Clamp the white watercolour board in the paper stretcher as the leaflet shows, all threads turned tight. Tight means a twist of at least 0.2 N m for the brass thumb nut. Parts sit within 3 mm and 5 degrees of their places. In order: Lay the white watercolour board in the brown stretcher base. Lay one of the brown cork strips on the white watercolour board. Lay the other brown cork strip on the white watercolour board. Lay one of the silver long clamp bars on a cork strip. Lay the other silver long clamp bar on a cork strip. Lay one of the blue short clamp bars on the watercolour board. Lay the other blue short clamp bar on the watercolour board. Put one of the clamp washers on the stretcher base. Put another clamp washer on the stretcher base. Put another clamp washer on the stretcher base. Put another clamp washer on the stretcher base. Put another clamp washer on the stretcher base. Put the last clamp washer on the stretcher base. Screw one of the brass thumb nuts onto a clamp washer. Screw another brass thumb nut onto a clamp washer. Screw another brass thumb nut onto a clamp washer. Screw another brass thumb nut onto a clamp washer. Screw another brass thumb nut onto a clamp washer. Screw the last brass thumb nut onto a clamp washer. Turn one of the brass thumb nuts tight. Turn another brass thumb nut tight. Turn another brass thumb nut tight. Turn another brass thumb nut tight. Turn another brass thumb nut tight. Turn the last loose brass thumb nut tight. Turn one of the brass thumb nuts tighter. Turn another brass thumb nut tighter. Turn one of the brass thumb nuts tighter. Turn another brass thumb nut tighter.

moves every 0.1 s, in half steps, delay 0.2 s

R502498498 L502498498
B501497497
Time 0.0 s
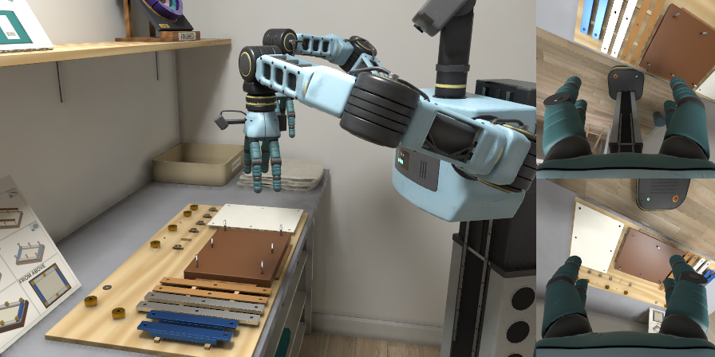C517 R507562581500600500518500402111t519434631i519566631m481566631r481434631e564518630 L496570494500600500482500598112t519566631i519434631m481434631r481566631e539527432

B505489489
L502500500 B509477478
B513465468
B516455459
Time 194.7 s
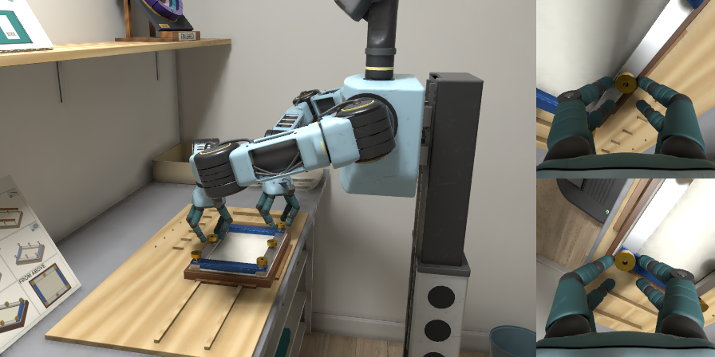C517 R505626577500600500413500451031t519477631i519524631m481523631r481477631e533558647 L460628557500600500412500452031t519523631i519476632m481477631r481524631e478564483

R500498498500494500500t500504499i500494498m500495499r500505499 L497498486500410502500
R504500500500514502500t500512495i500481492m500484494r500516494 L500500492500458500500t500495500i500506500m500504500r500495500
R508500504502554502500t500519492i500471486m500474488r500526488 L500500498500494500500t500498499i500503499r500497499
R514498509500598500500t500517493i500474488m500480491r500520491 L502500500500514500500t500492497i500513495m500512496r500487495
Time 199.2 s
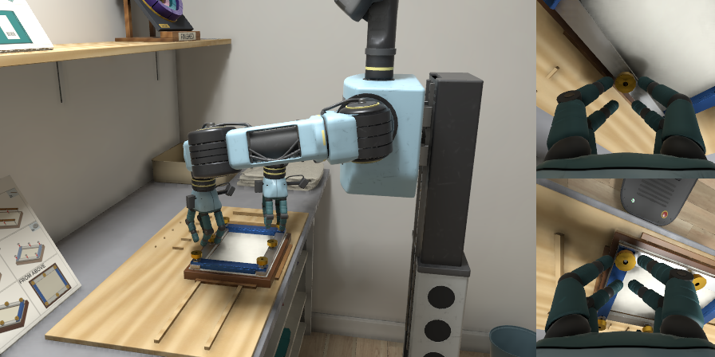C517 R503627572500600500523500403030t519476631i519523631m481512627r481488628e541586637 L459628550500600500571500429031t519524631i519476631m481482630r481517630e475554478

R519498485500362500500m500505502r500495502 L524498497500360500500
R520498491500360500500 L524498503500360502500
R522498495500360500500t500499500m500502500r500498500 L522500507500362502500
R524500501500362500500 L520500511500362500500
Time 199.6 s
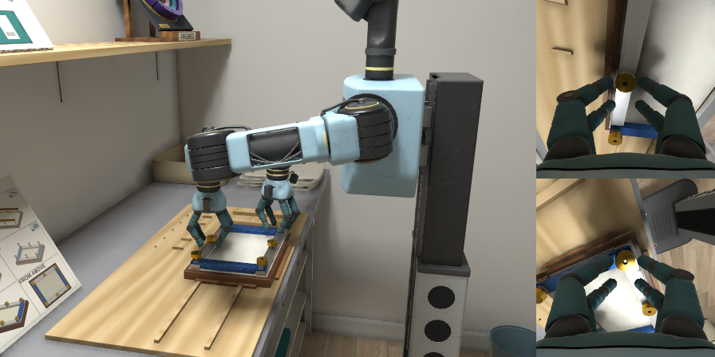C517 R506627569500600500587500451030t519477631i519523631m481521631r481479631e537582638 L463628549500600500600500505032t519524631i519476631m481477631r481522631e475555475

R524500503500362500500m500501500 L518500513500362500500
R522500507500362500500e493464518 L513498517500360500500
R520498511500360500500 L511498518500360500500
R515498515500360500500 L505498520500360500500e503508520
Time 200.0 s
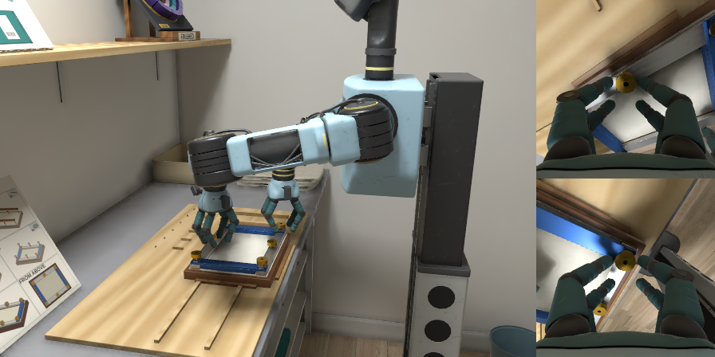C517 R509627569500600500594500533031t519476631i519523631m481523631r481477631e535577640 L466628550500600500563500578032t519524631i519476631m481477631r481523631e476557476

R511498518500362500500 L501500520500360500500
R507500520502362500500 L495500520500362502500
R503500520500362500500 L491500518500362502500
R499500520500360500500 L487498516500362502500
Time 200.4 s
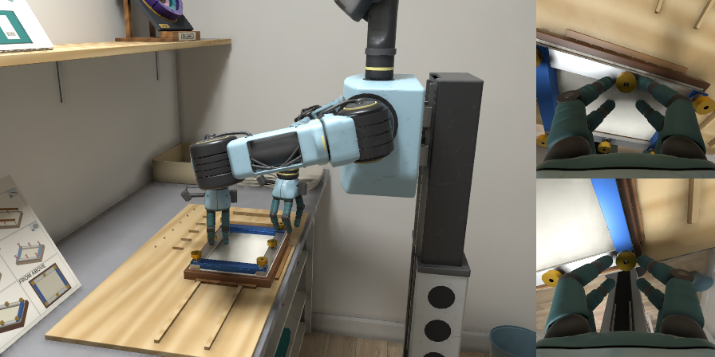C517 R512626571500600500537500593031t519476631i519523631m481523631r481477631e535570644 L467628554500600500483500599032t519524631i519476631m481477631r481523631e476559479

R495498520500362500500 L486498511500360500500
R491498518500362500500 L484498507500360500500
R487498514502362500500 L482500503500360500500
R482500509502360500500 L480500499500362502500
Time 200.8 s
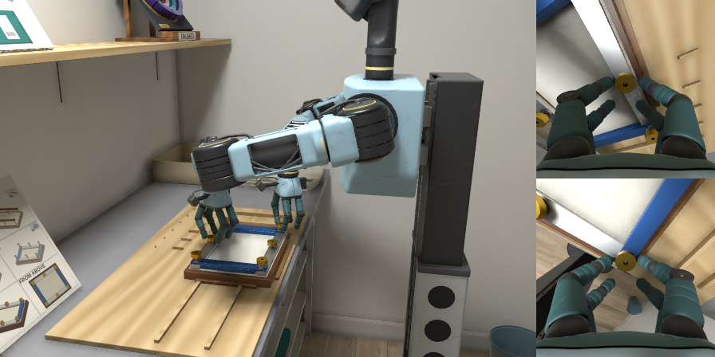C517 R512627575500600500456500590031t519476631i519523631m481523631r481477631e536565647 L465628557500600499415500553032t519524631i519476631m481477631r481523631e477561483

R482500507502360500500 L480500495500362502500
R480498501500360500500 L480498489500362502500
R480498497500362500500 L485498485500360500500
R480498491500362500500e474476491 L487498481502360500500
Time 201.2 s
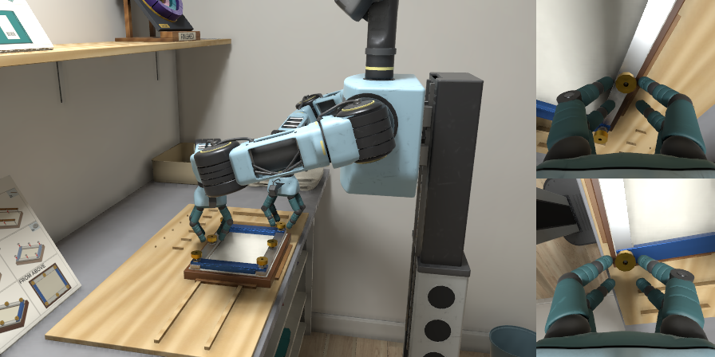C517 R509627577500600500404500526031t519476631i519523631m481523631r481477631e535561648 L461628558500600499404500472032t519524631i519476631m481477631r481523631e478564484

R482500489500368500500t500504500i500495500m500495500r500505500 L491500480500370500500t500494500i500505500m500504501r500496501
R488498492500410500500 L495498486500412500500
R496498496500458500500t500504500i500495500m500495500 Li500505500m500505500r500495500
R502498500500494500500t500499500i500499500m500499500r500501500 L500498498500494502500t500497499i500505499m500505499r500495499
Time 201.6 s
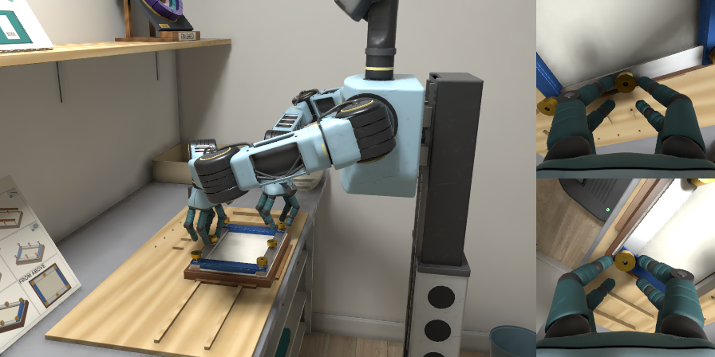C517 R505627577500600500416500446030t519477631i519523631m481523631r481477631e532557647 L458628555500600500457500410030t519523631i519477631m481478631r481522631e478566481

R504500500500514500500t500507498i500487496m500488496r500512496 L502500500500514502500t500493497i500511496m500510496r500489496
R508500502500554500500t500516494i500475489m500476489r500524489 L506500506500554500500t500490496i500516494m500514494r500486494
R516500507500596500500r500522490 L510498512500594500500t500492497i500514495m500510496r500490496
R522498507500626500500t500514496i500479491m500488495r500512495 L515498515500626500500
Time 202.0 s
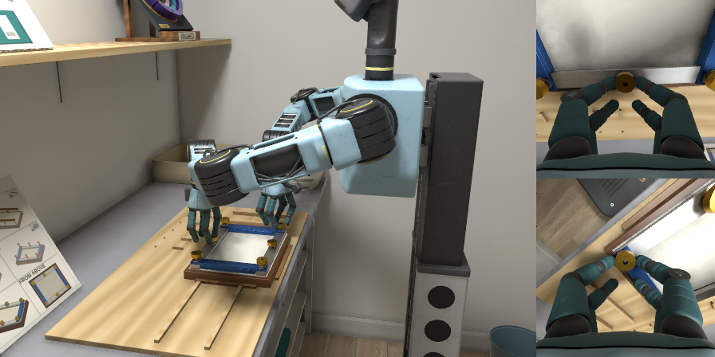C517 R505626576500600500426500433023t519480630i519519631m481517631r481483630e531557647 L458628555500600500472500404021t519518631i519481631m481484630r481516630e478566481

R524498503500636500500r500508497 L520498513500636500500i500512496m500500501r500500501
R524498497500640500500i500479491 L522498509500640500500t499494498i500511496m500499501r500502501
R524498493500640500500t500512496m500492497r500507497 L524498505500640500500i500510497m500498501r500502501
R522500489500640500500t500510497i500483494m500496499r500504499 L524498501500638500500t500495499i500509498m500498501r500502501
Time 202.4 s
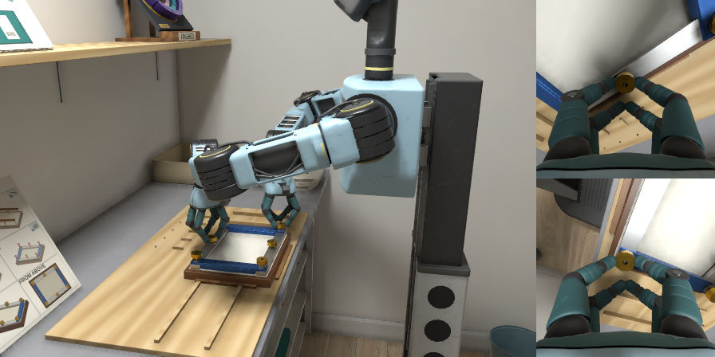C517 R507627578500600500400500492020t519481630i519518631m481506627r481494627e535559648 L460628557500600500419500441020t519518630i519481631m481493627r481507627e478564483

R519500485500640500500t500508498i500487496m500499500r500501500 L524498495500638500500i500508498m500497501r500502501
R517498481500640500500t500506498i500489496m500501500r500499500e496522490 L522498491500638498500
R513498478500640500500t500505499i500491497m500503501r500497501 L521498487500640498500i500506498m500498501r500502501
R507500476500640500500t500503499i500493497m500504501r500495501 L517498483500638500500t500495499m500498501r500503501
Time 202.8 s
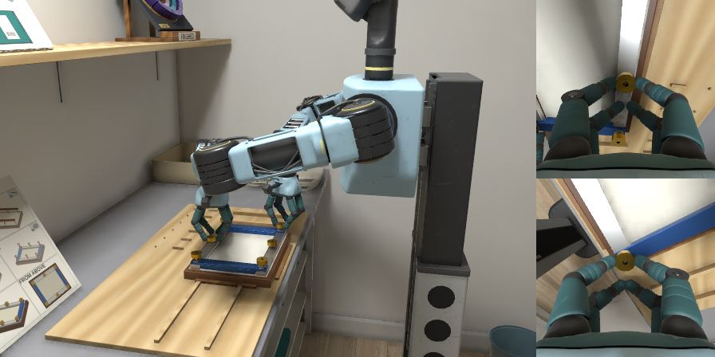C517 R511627576500600500429500570020t519481631i519518631m481506628r481493627e537564648 L464628558500600500402500521021t519519631i519482631m481491628r481509628e477562483

R503500476500640500500i500493498m500504501r500495502 L515500481500638500500i500505499m500498501
R499500476500640500500 L511500478500638500500t500496499i500505499m500497501r500503501
R493500478500640500500t500505499i500491497m500499500r500501500 L507498476500640500500i500504499
R489500480500640500500t500507498i500488496m500496499r500505498 L501498476500640500500t499497499m500497501r500503501
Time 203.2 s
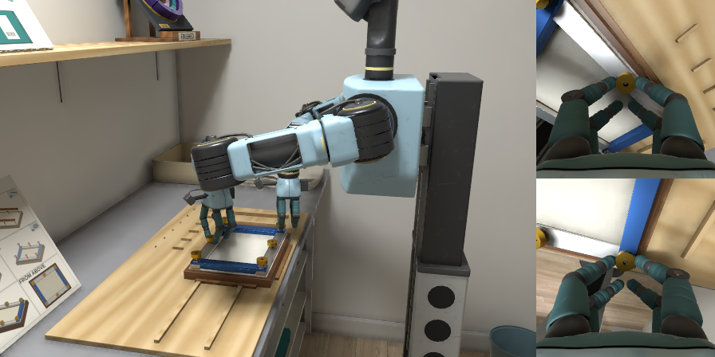C517 R512627573500600500506500600022t519481631i519519631m481510629r481489629e535568645 L467628556500600500451500587021t519519631i519481631m481488629r481512629e476560481

R487500481500640500500i500487495m500495498 L497500476500638500500i500504499
R483500485500640500500i500487496m500497499 L493500478500638500500i500503499
R480500489500640500500i500489497m500500499r500501500 L489500480500638500500i500504499
R480500495500640500500t500505499i500490497m500501501r500499501e503524486 L485498483500640500500t500496499i500505498m500501499r500499499
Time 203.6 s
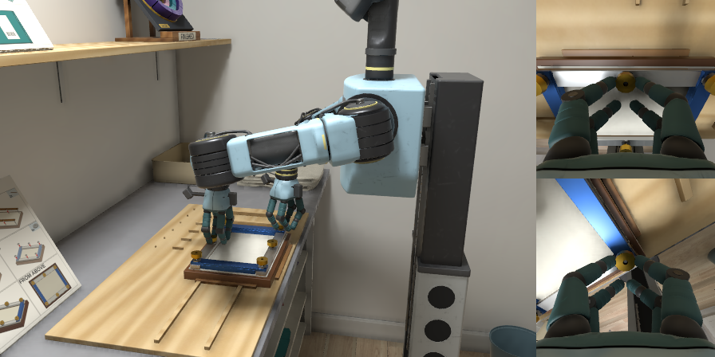C517 R511627569500600500579500562021t519481631i519518631m481508628r481491628e535575642 L467628552499600500533500595022t519519631i519481631m481486630r481514630e476558477

R480500499500640500500t500504499i500490497m500502501r500498501 L482498487500640500500t500495499i500506498m500502499r500498499
R480500503500640500500i500491497m500502501r500498501 L480498491500640500500i500507498r500497499
R482500507500640500500t500504499i500492498m500503501r500497501 L480500495500638500500t500495498m500503499
R486500511502640500500t500503499i500493498 L480500501500638500500m500502500
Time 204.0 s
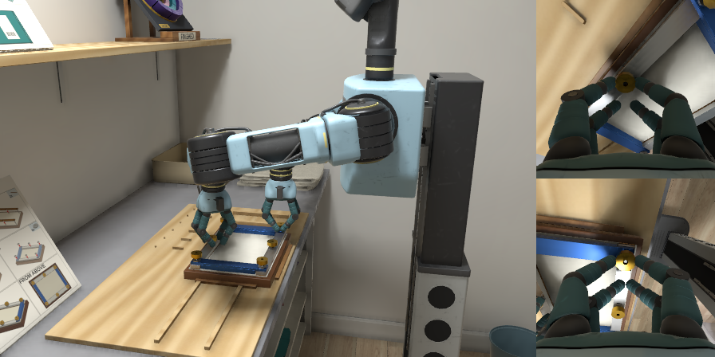C517 R507627568500600500598500481021t519481631i519519631m481508628r481491628e535579639 L464628549500600500592500538021t518518631i519481631m481486630r481514630e475556475

R487500516502640500500 L480500505500638500500t500496499m500501500
R493500518500640500500 L482498509500640500500m500499500r500501500
R495500520500632502500t500505498i500491497m500499499r500501499 L486498511500632500500m500499500
R499500514500592502500t500506498i500490497m500498499r500502499 L492498510500592502500i499506498
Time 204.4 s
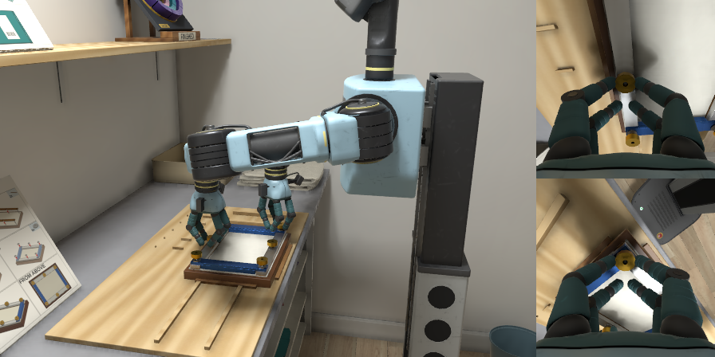C517 R504627571501600500551500414022t519480631i519519631m481511629r481489629e538584637 L461628549500600500590500457021t519518631i519481631m481488629r481512629e475554476

R500500506502548500500i500489496m500497499r500503499 L498498504500548502500t500496499i499505498m500499500
Rt500507498i500487495m500496498r500504498 Li499505498
Ri500486495m500496498r500504498 Li499505498
Ri500487496m500497499 Li499506498
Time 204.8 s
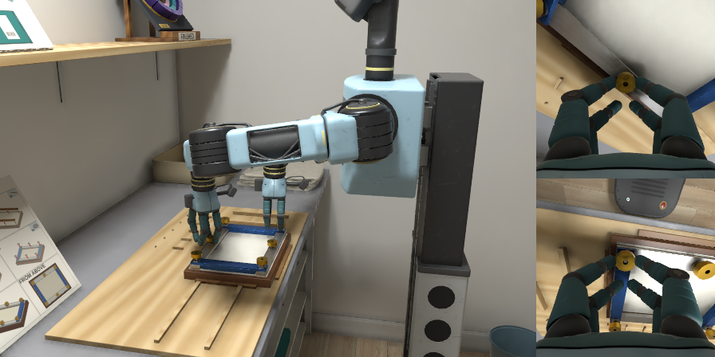C517 R503627573500600500492500400021t519481630i519519631m481509628r481490628e542587637 L459628551500600500549500413021t519518631i519481631m481487629r481513629e475554479

Rt500505499i500491497m500499500r500501500 Lt500497499i499505499
R502498498500496500500t500502499i500497499m500500501r500500501 L500500498500496500500t500499500i500502500
R502498498500494500500t500499500i500501500m500502500r500498500 L502500498500494500500t500501500i500499500m500499500r500501500
R502500498500492500500t500497500i500503500m500504500r500496500 L502500498500492500500t500503500i500497500m500497500r500504500
R500500496500484500500t500496500i500504500m500505500r500495500 L502498496500484500500t500505500i500495500m500495500r500506500
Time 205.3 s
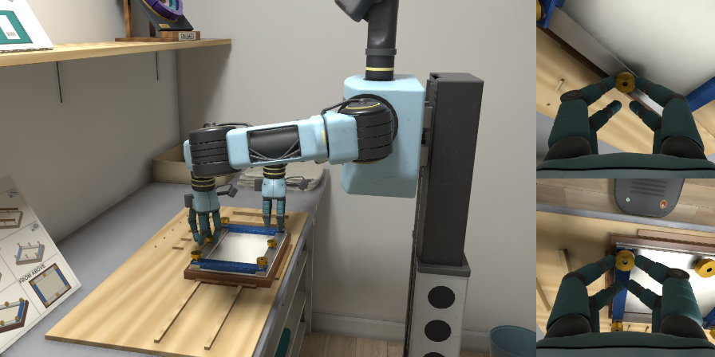C517 R503627573500600500491500400021t519481631i519518631m481507628r481492628e542587637 L459628551500600500548500412022t519518631i519480631m481487629r481513629e475554479

R502500490500446500500 L506498492500448500500
R505498482500406500500t500499500m500508501r500493501 L513498486500406500500i500499500m500495501r500505501
R509498478500374500500m500509502r500491502 L519500487500374500500m500495501r500504501
R513498478500364500500i500501500m500509503r500491503 L521500487500364500500r500504502
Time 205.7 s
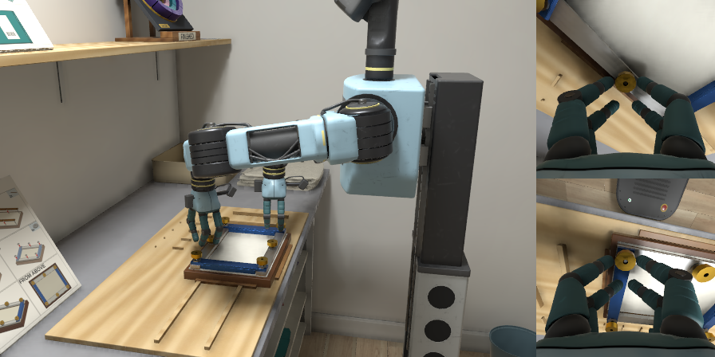C517 R503627573500600500503500400029t519477631i519522631m481511628r481488628e541586637 L459628551500600500559500419030t519523631i519476631m481483629r481518629e475554478

R517498483500362500500m500507502 L522500493500360500500m500497501r500503501
R519500487500362500500r500496502 L524498497500360500500m500498501
R520500491500362500500m500503501 L524498503500360500500m500498501r500502500
R522500493500360500500r500498500 L522498505500362500500
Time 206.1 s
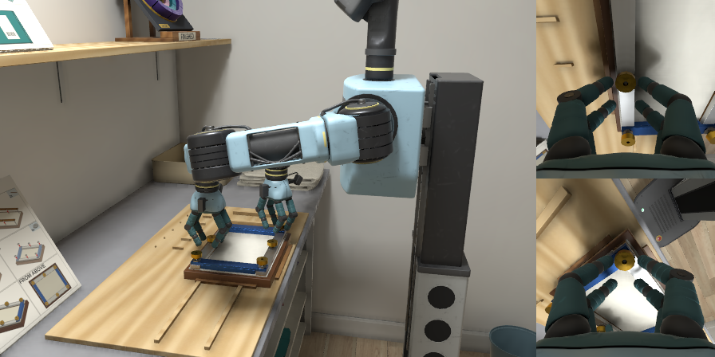C517 R505627569500600500573500432030t519477631i519523631m481521630r481479630e537583637 L462628549500600500599500484031t519524631i519476631m481478630r481522631e475555476

R524498499500360500500 L520500511500362500500e502504510
R522498503500362498500t500499501 L518500513500362502500
R522498509500362498500 L513500517500360502500
R520500513500362498500 L511500518500360500500
